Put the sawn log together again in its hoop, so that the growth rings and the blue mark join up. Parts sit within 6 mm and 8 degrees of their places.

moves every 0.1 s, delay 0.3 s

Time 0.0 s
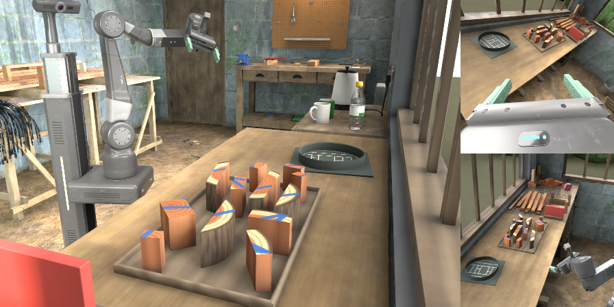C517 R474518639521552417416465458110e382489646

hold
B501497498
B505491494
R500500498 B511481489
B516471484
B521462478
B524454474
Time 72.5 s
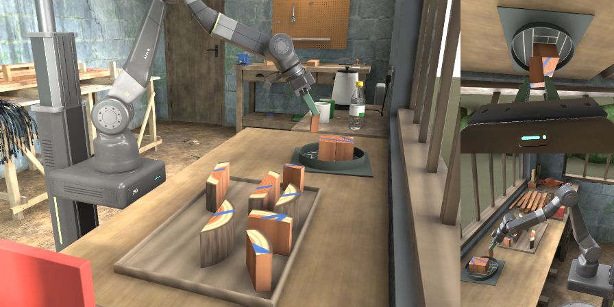C517 R569558557555583492514500599028e457464567

R501502507
hold
R499499500
hold
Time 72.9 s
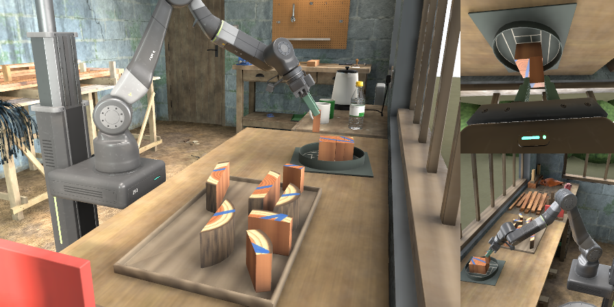C517 R571561565555582486524500597028e460466570

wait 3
R498498498
hold
hold
R498499499
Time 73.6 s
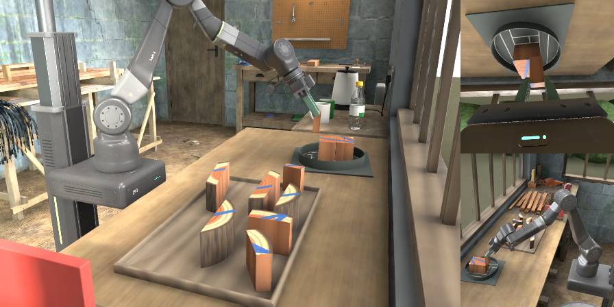C517 R572561566556582486524500597028e460466571

hold
hold
R499503500
R499509500
R499515500
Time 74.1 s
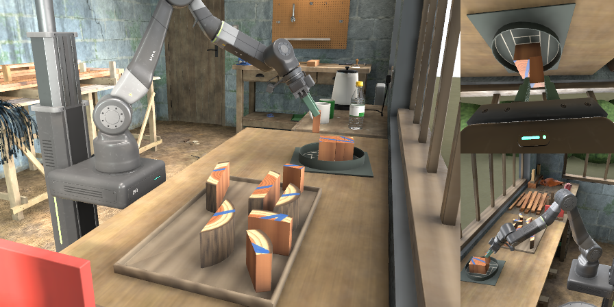C517 R571561566556582486524500597028e460466571

R498520499
R499523499
R500523499
R500521499
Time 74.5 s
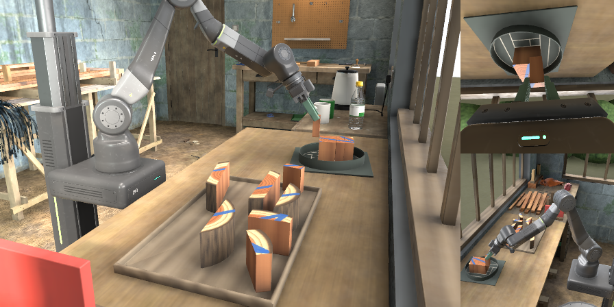C517 R571566566556582486524500597028e462467571

R500519499
R500517499
R499515499
R499510500
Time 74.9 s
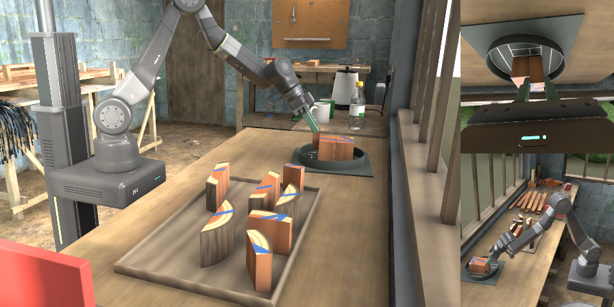C517 R572576565555582486524500597028e467471572

R499506500
hold
hold
R499499499500500500540
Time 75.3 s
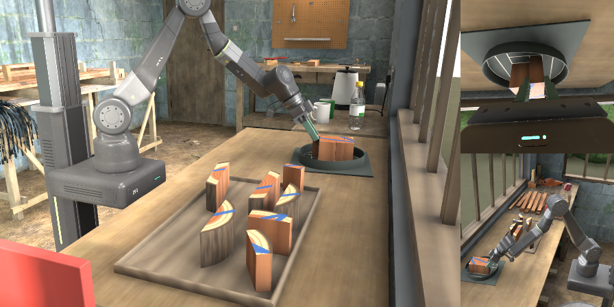C517 R572582566555582486524500597028e471473572

R499499499500501500540
R499499499500501500540
R499499500500500500540
R498499500500500500533
hold
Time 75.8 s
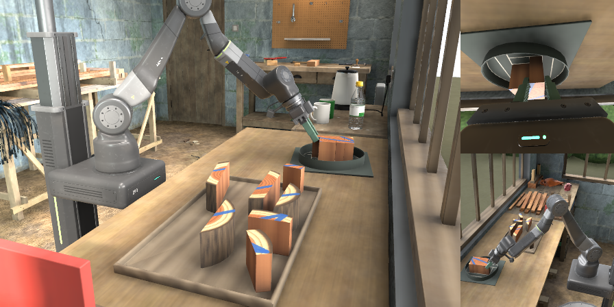C517 R572582565555582486525500597043e471474572

hold
hold
R499498499
R499489499
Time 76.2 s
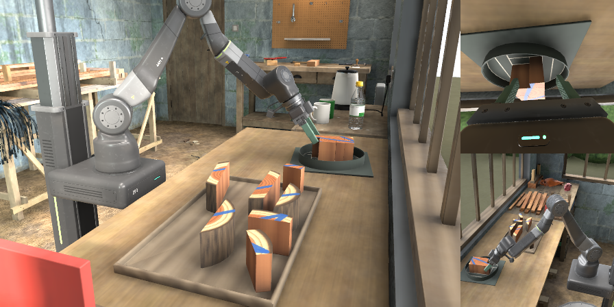C517 R572582565555582485525500597097e471474572

R499479499
R497470495500499499500
R495467489
R492474477500499499500
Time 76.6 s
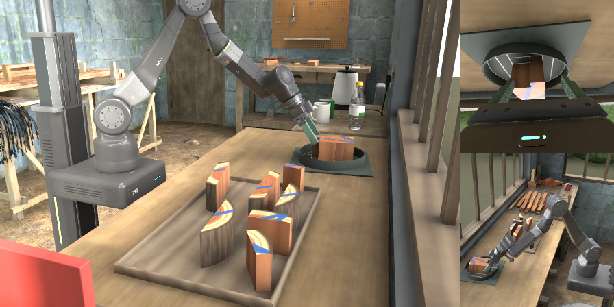C517 R572581565555582485525500597097e470473572

R489486467500498499500
R485494457500497499500
R483497451500496499500
R482498448500496499500
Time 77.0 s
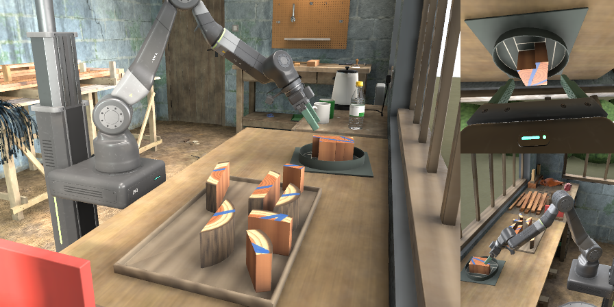C517 R570568559557581487523500597097e462467567

R482499448499497498500
R483499449499497498500
R482499449499497499500
R483499449500497499500
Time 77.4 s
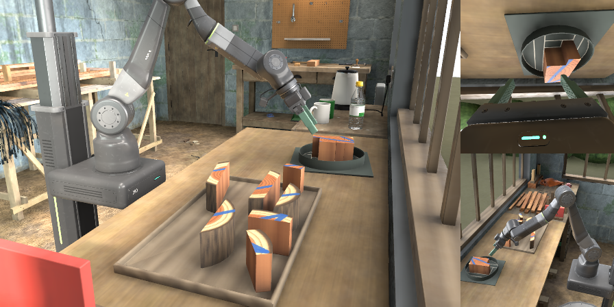C517 R564568541558581490518500598097e458464560

R482499449500496499500
R483499449499496499500
R482499449499496498500
R482499449500497498500
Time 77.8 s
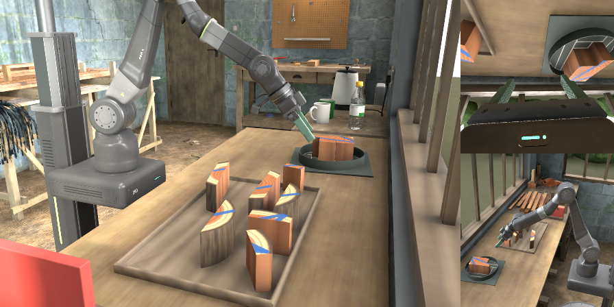C517 R557568519561579492514500599097e455463551

R482499449500497499500
R483499450499496499500
R483499450499496499500
R482499449500497499500
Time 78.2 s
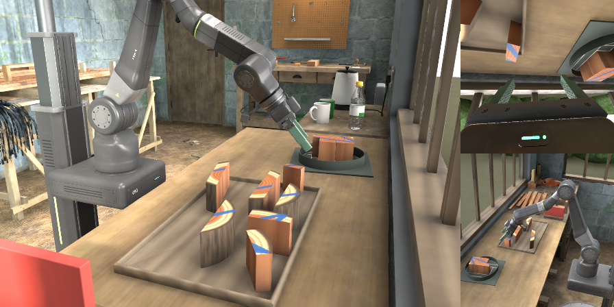C517 R549567494563577495508499600097e452464537

R482499449500497498500
R483499450500496498500
R483499450500496499500
R483499450500497499500
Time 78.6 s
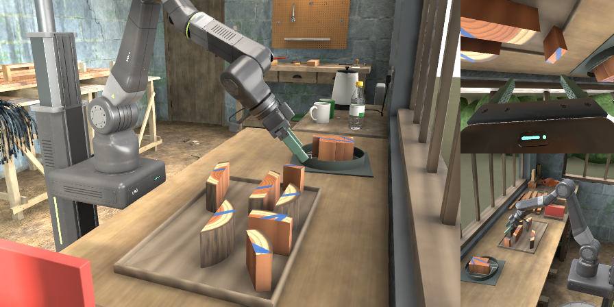C517 R542567472565576499503500600097e451467524

R483499450499497498500
R483499450499497498500
R483499450500497498500
R483499450500497499500
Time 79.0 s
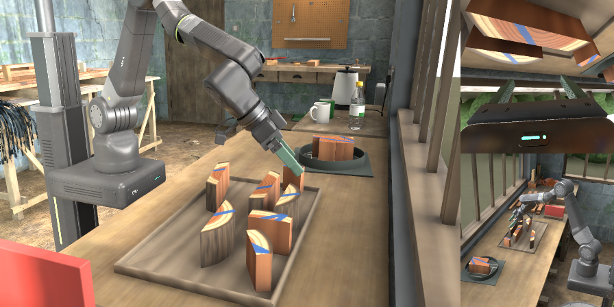C517 R536567453566575502498499600097e451471514

R483499450500496499500
R483500451500496498500
R483502451500497498500
R483502452500497498500
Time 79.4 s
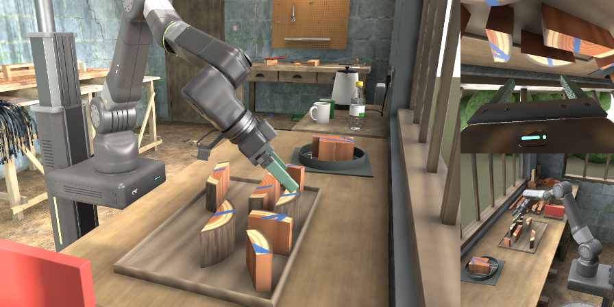C517 R529567430568573505493500600097e450479500

R485502455500497498500
R487502463
R490502472499499499500
R493501481499499499500
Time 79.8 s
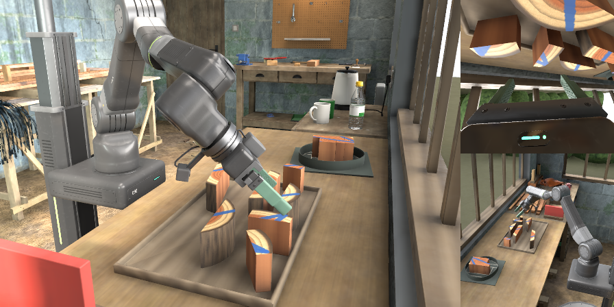C517 R521568406569572510486499599097e448496481

R496501488
R497499495
R498499500500500500500
hold
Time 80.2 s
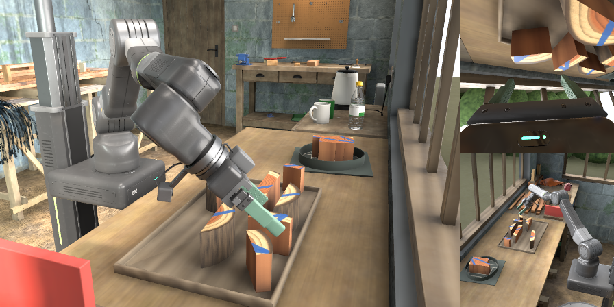C517 R518569395570571511484500599097e447503475

R500499501
hold
hold
R499506502
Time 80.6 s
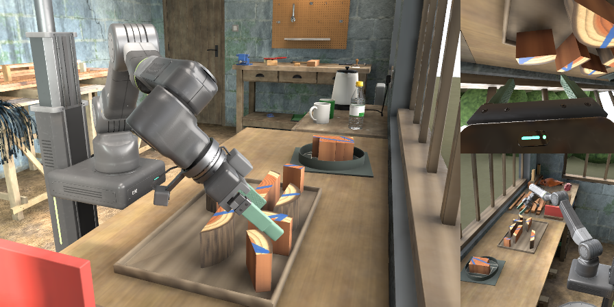C517 R517570394570571511484500599097e447505474

R498514502
R498519501
R498518501
R498516502
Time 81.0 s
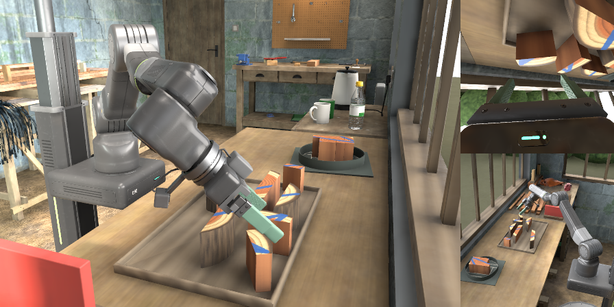C517 R517572394570571512484500599097e447505474

R499513502
R499509501
R500506501
hold
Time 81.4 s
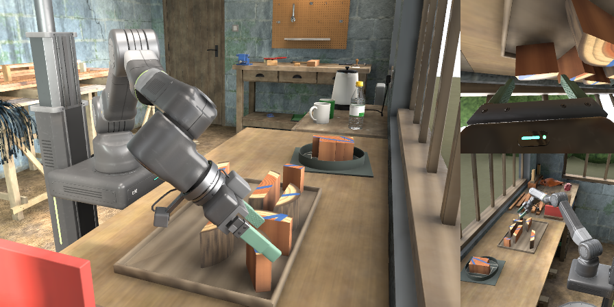C517 R516579394570571512484500599097e447508473

hold
R499499502
hold
R499499501500500500460
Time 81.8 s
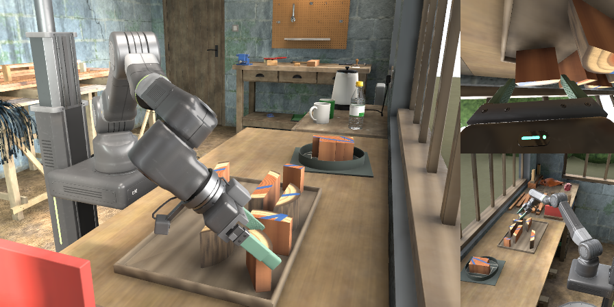C517 R517582394570571511484500599097e448509472

R500499501500500500460
R500499501500500500460
R500499501500500500460
R499498501500500500490
R499490501499500500490
R499479501499500500490
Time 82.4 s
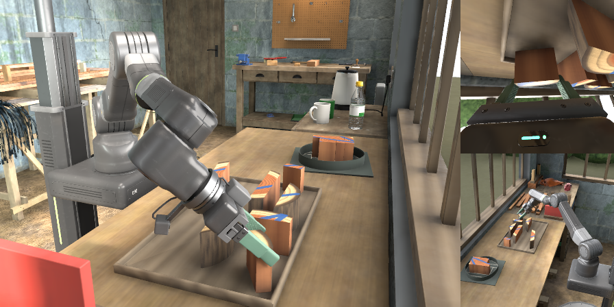C517 R517582394570571512484500599079e448509472

R499467502
R500459502
R502456506
R506459511500501499500
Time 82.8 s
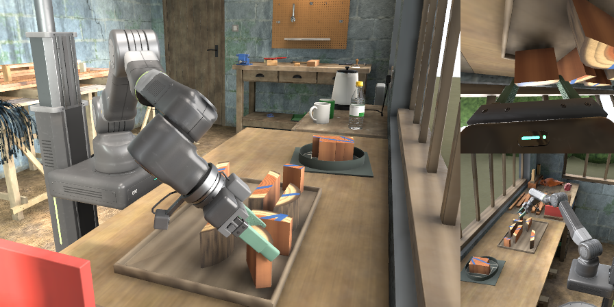C517 R516578394570571511484500599079e447507473

R511469521
R517478531500502500500
R522487541500503500500
R525493546500503500500
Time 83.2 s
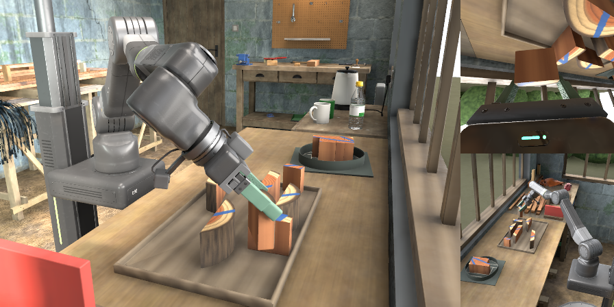C517 R518561396570571511485500599079e446500477

R526497547500503500500
R526498547500503500500
R526498548500504500500
R526498548500504500500
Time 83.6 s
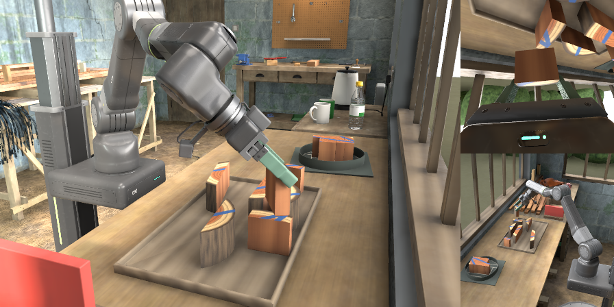C517 R527556412570570508489500599079e448487490

R526499548500503500500
R526499548500503500500
R526498548500503500500
R526498548500503500500
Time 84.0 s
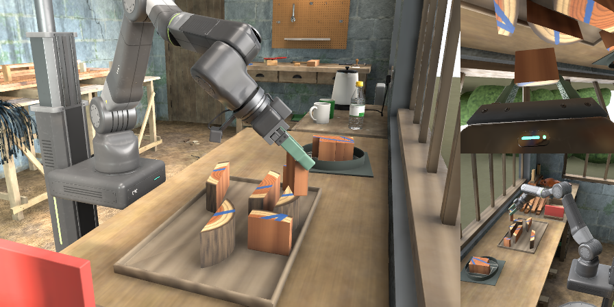C517 R538555432571570504494500600079e451477503

R526499547500503500500
R526499547500503500500
R526499548500503500500
R526498548500504500500
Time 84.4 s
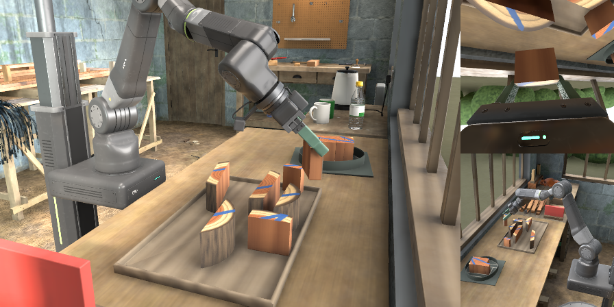C517 R549555452571571501499500600079e454472516

R526498548500504500500
R526499547500503500500
R526499547500503500500
R526499547500503500500
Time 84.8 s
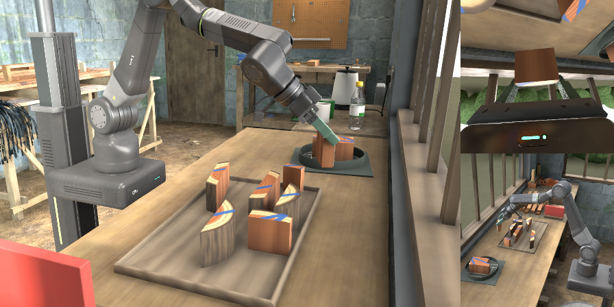C517 R561555472571571497504500600079e457469527

R526498547500503499500
R526499547500504499500
R526499547500504500500
R526499548500503500500
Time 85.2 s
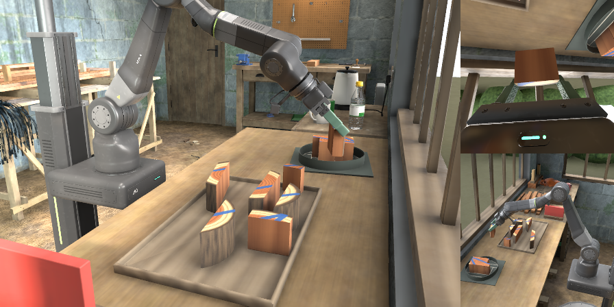C517 R574555494570571493510500600079e462468540

R525499547500503499500
R525499547500504499500
R525502546501504500500
R526506546501503500500
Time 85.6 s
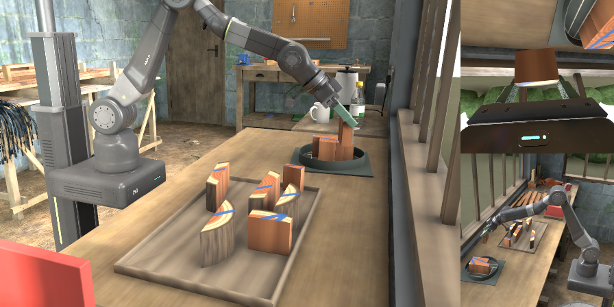C517 R584555512570571490514500599079e467470548

R525507544500503499500
R523506542500503499500
R518505535500503499500
R514504528
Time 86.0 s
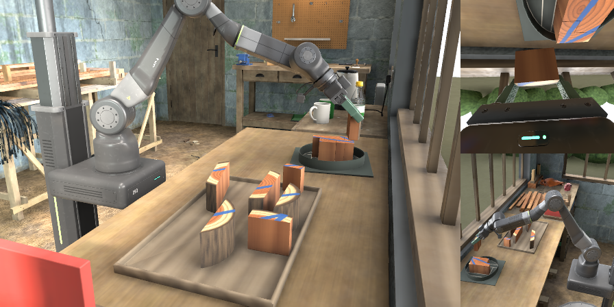C517 R595557532569571486519500598079e474475557

R510503519500501500500
R506502511
R502501504
hold
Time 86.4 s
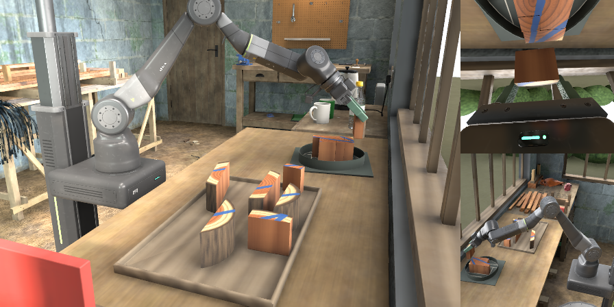C517 R604560548569570483523500597079e480480565

hold
hold
R498503500
R498509500501501500500
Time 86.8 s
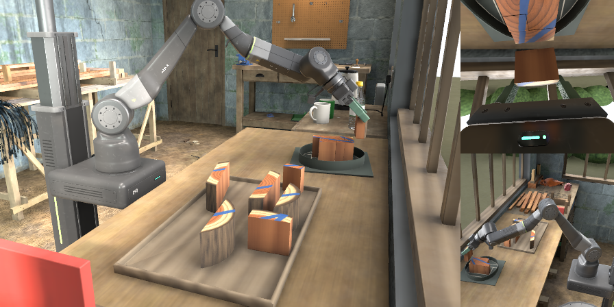C517 R606561551569571483524500597079e482482566

R498515499
R499517499
R498517500
R497516500
R497512500
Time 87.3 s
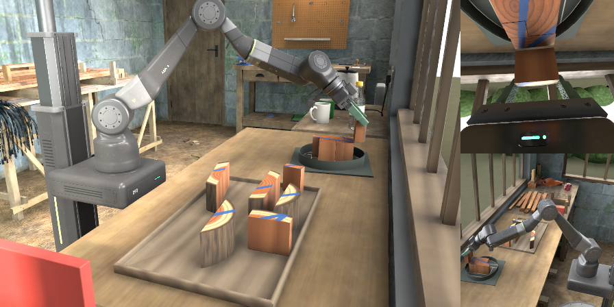C517 R606565551568571483525500597079e483484566

R497509500
R497508500
R498508499
R498510500
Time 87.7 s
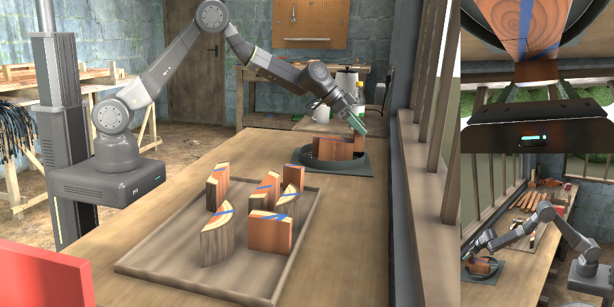C517 R605572551568571483525500597079e485486566

R498511500
R498513500
R498513499
R499509499
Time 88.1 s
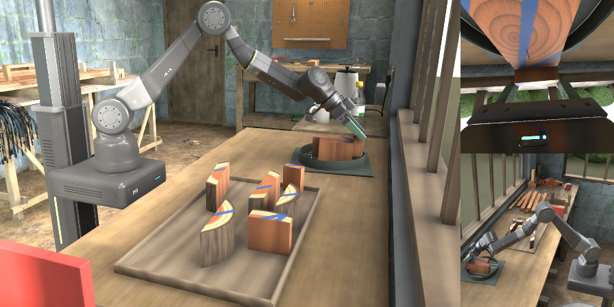C517 R605576551568571483525499597079e487487566

R499504499
hold
R498499500
hold
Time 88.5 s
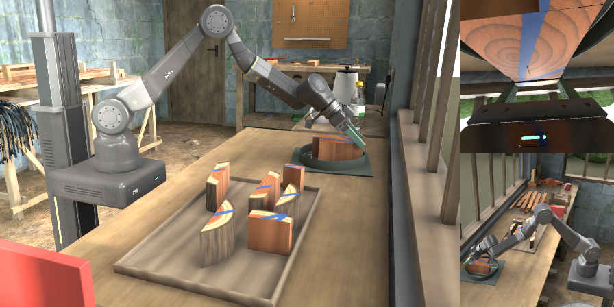C517 R605582551568571483525500597079e489490566

hold
R499499500500500500510
hold
hold
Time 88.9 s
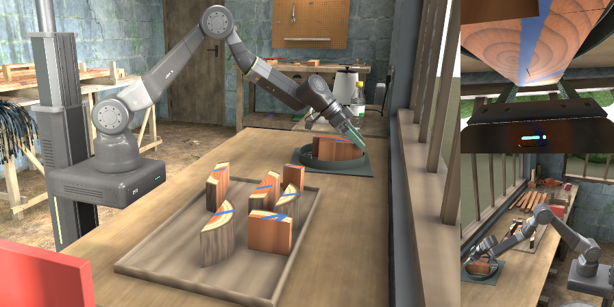C517 R605582551568571483525500597079e489490566

hold
R498497499
R498488499
R498478499
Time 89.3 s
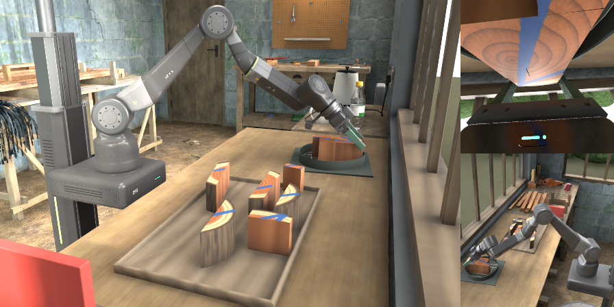C517 R605582551568571483525500597089e489490566

R495470496
R490467491500501500500
R481474481500503501500
R474485473500504502500
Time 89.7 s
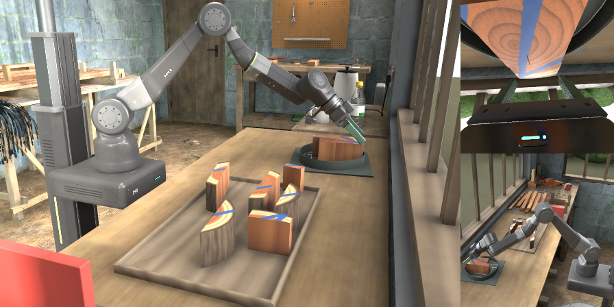C517 R605576551568571483525500597089e487488566

R468494466501505503500
R463498463501505503500
R461499461501506503500
R461499461501506503500
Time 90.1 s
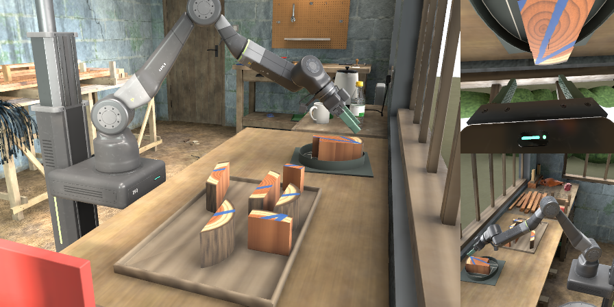C517 R596567542566572480529500596089e480480563

R461500462501506503500
R461500462501506503500
R461500461501506503500
R461500461501506503500
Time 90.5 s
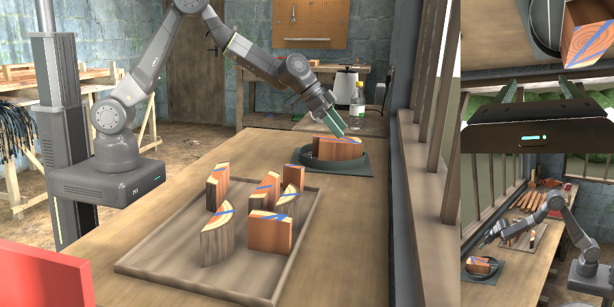C517 R580567525561575476536500593089e471473557

R462501461501506503500
R462502462502506503500
R463503464502505503500
R465502466501505503500
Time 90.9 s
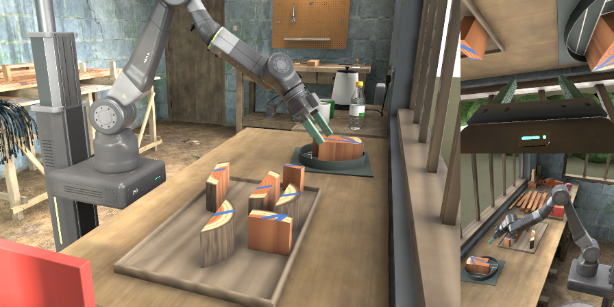C517 R562567507555578472545500589089e461467549

R471502472500505503500
R478501478500504502500
R485502486
R490501491501501501500
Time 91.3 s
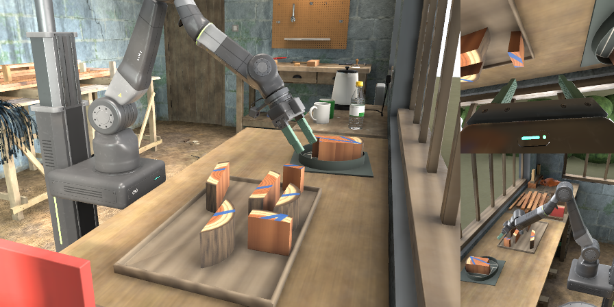C517 R549569494551581470551500586089e457464545

R495500496
R498499499500501500500
hold
hold
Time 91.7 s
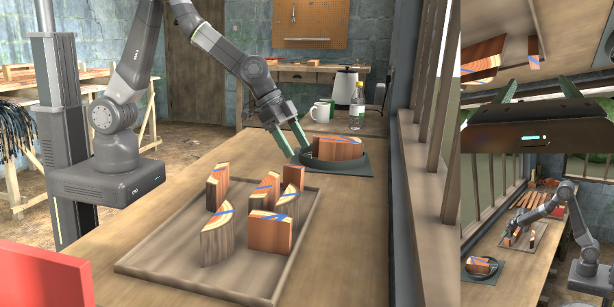C517 R544570488548582470553500585089e454464542

hold
hold
R499499501
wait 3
R499506501500500500460
R498512501500500500460
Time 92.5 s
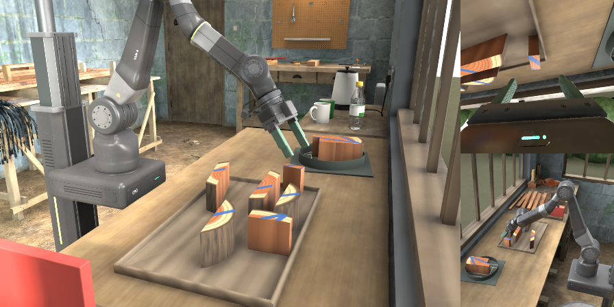C517 R544570488548582469554500584089e454463542

R497515501500500500460
R496514500
R497513500500500500460
R499511500500500500477
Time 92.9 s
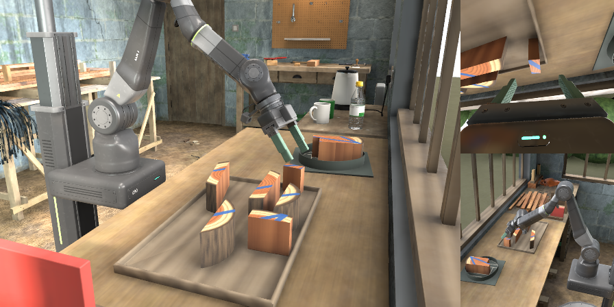C517 R544573488548582469554500584089e456464542

R499507501
R499504501
hold
hold
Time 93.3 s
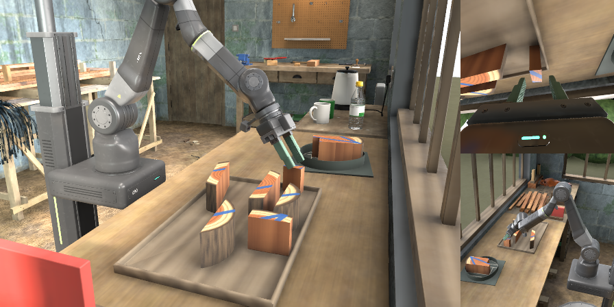C517 R543579488548582469554500584049e459466540

R499499500
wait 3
R499499500500500499460
hold
hold
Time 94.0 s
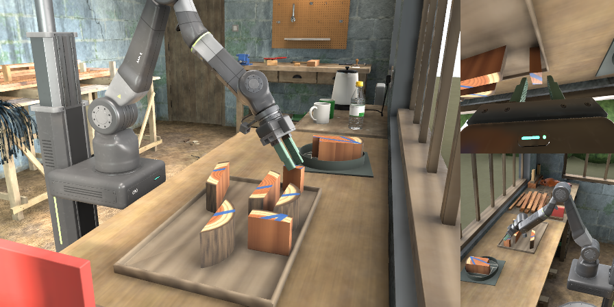C517 R543579488548582469554500584041e459467540

hold
hold
hold
R500494501
